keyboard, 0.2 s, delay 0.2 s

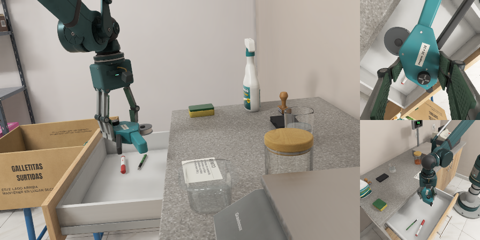R -217 320 987, 1 100 1, -76 1 -65, 83. Camera 1287, -3 30 95, 100 10 0

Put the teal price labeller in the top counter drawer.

> a1 f46 x10
